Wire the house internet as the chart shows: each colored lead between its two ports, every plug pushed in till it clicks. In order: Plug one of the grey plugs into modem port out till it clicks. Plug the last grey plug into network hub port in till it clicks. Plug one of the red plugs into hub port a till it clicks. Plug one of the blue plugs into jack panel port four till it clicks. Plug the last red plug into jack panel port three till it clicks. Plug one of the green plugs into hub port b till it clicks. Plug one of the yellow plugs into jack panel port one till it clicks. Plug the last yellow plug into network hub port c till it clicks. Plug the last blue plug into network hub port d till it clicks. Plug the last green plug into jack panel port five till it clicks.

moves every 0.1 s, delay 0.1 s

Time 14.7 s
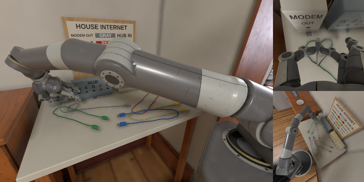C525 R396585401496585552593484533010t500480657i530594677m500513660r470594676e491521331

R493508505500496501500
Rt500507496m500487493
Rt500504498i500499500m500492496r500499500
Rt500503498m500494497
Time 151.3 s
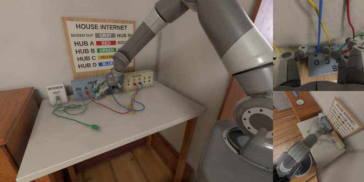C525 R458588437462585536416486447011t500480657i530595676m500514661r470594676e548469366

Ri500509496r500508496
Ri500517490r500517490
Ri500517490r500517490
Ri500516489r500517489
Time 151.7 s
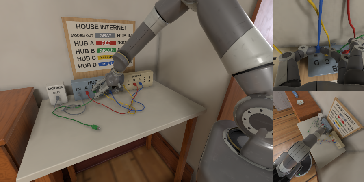C525 R458588437462585536416486447011t500480658i530608669m500514661r470608669e548469366

Ri500515489r500513491
Ri500512491r500510492
Ri500508494r500508494
Ri500505496
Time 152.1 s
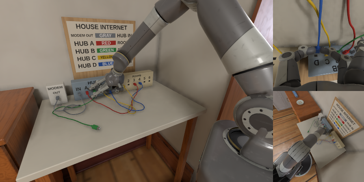C525 R458588437463585536416486447011t500480658i530624657m500514661r470623658e548469366

hold
hold
R498500505501501497500
R496499510502501494500
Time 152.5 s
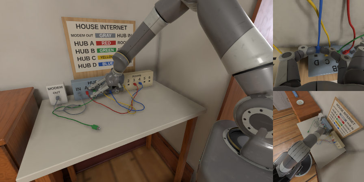C525 R458588438464586537416487447011t500480658i530626655m500514661r470625657e547470366

R495500511503501493500
R496499511503502494500
R496498508
R497499507
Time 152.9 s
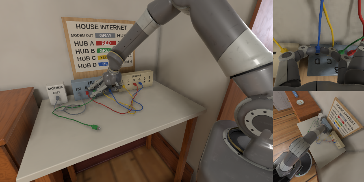C525 R456587442472587540414496449011t500480658i530626655m500514661r470625657e542472366

R498500507
R497500506
R496500506
R497500507
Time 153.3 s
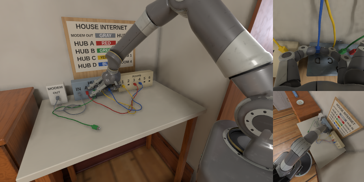C525 R455587445472587540414496449011t500480658i530626655m500514661r470625657e541474367

R498500506
Rr500501499
hold
hold
R499501503t500502499m500496498
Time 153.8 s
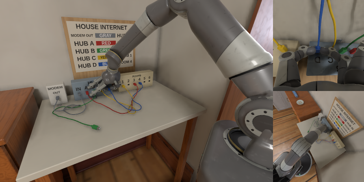C525 R454587446471587540414496448011t500480657i530626655m500514660r470626656e541475368

R499501502t500499500m500499500r500499501
Rt500498500m500501500
R500501501t500497500m500503500
R502502497t500496500m500504500
R504502493501500500500t500495500m500508500
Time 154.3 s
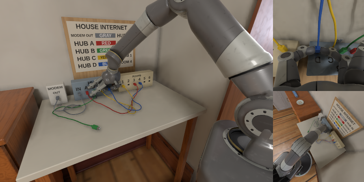C525 R455587445472587540414496449017t500477657i530626655m500517660r470625657e541474367

R504502489t500498500i500499501
R504502489t500501500
R503502494i500499501m500501500
Ri500499501
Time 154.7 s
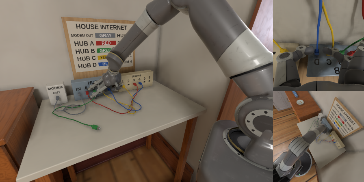C525 R456588442471586541414496448024t500475657i530626656m500523660r470625657e541472364

hold
hold
Rt500504501m500495500
hold
Rt500504500m500495499
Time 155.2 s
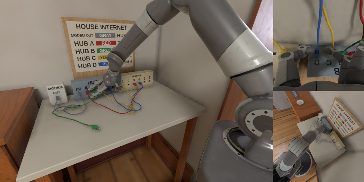C525 R456588442471587541414496448018t500478658i530625657m500519660r470625657e541472364

Rt500504500m500495500
Rm500495500
Rt500504500m500495500
Rt500504500m500495500
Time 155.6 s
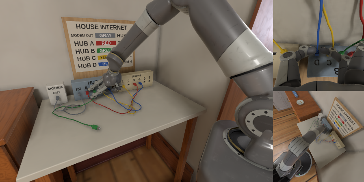C525 R456588442471587541414496449008t500482658i530625657m500513660r470625657e541472364

Rt500504500m500495500
Rt500504499m500495500
Rt500500499m500495500
Rt500505496i500498502m500491495r500498502
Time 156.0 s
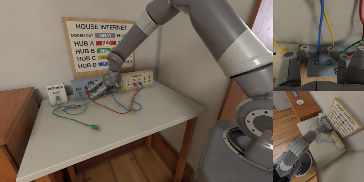C525 R457588441471587541414496449002t500484659i530625657m500509661r470625657e541472364

Rt500510494i500494505m500485491r500494505
Rt500513493i500491508m500483489r500491508
Ri500492507m500483489r500492506
Rt500512493i500492506m500482489r500492506
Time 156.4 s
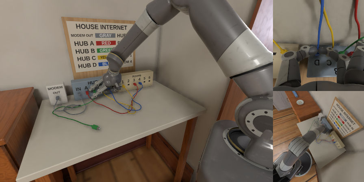C525 R456588441471587541414496449000t500486658i530619662m500508660r470618663e541472364

Ri500491506m500483489r500492506
Rt500509495m500487492r500492505
Rt500507496i500501499m500490494r500495503
R499500502t500505498i500506495m500494497r500499500
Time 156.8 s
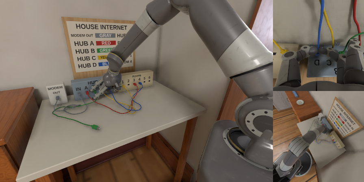C525 R456588441471587541414496448000t500486658i530606672m500508660r470608670e541472365

R498500504t500504498i500510493m500495497
R497500507i500510493m500494497r500503498
R497500510t500505497m500492496r500503498
R497500513i500505496r500503498
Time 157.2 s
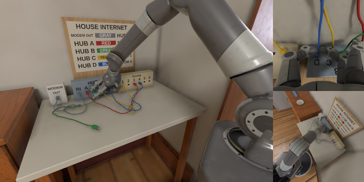C525 R456589442472587541414496448000t500486658i530614666m500509660r470609669e541473365

R497499515t500506497i500503498m500491496r500503498
R497499515m500490495
R496498518t500506497m500489495
R496498519t500507497m500488495
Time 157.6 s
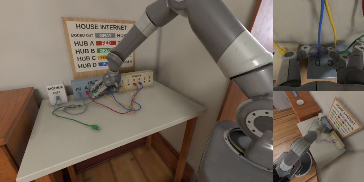C525 R456589444472587540414496449000t500487656i530617663m500510659r470612667e540474367

hold
Ri500499501m500486494r500499501
R496497518
Rt500508497m500484493r500498501
R496497515t500506498m500487495r500499500
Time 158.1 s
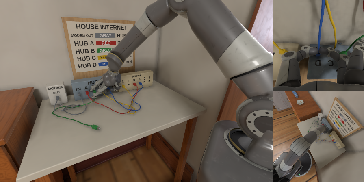C525 R456589444472587541414496449000t500487656i530617663m500510659r470612667e540474367

R496496507501501500500t500498500i500503497m500498498r500506496
R497496501t500488503i500505495m500511501r500512491
R499496498t500486502i500508493m500515501r500512490
R502493496t500485502i500511490m500517502
